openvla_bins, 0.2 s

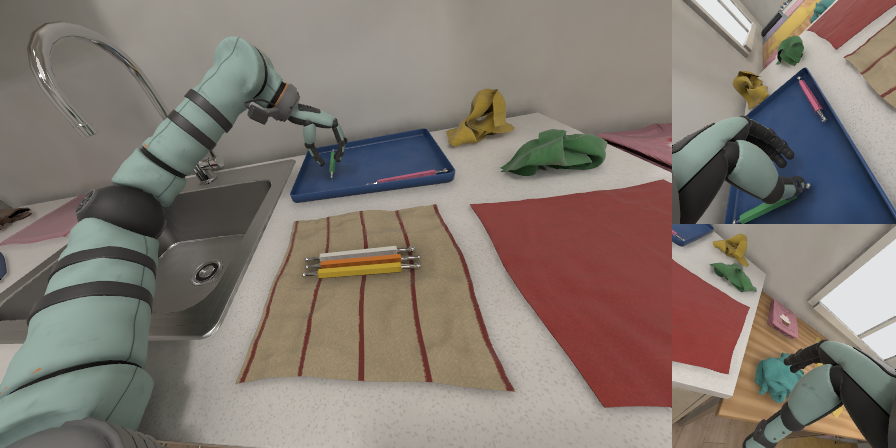R 407 24 -48, 21 75 63, 49 -64 60, 81, tips 13 -10 103, 18 89 104, 3 90 105. L -14 -137 467, 21 76 62, -95 31 -5, 21, tips 12 -22 104, 18 -57 105, 3 -56 105. Base. Head 32 20. Camera 1157, -21 -75 -63

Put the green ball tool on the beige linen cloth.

128 128 128 128 128 128 255 128 128 128 128 128 128 128 128 128 126 120 139 133 144 140 69 128 128 128 128 128 128 128 128 128 128 128 128 128 128
